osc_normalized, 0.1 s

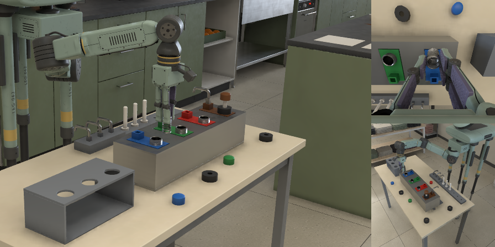R 766 -142 209, 1 -1 -100, 0 -100 1, 25. Base. Camera 1713 -1509 753, -51 80 -32, 83 56 5

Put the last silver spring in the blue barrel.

[-0.041, 0.000, -0.045, 0.000, 0.000, 0.000, 0.67, 0.000, 0.000, 0.000]
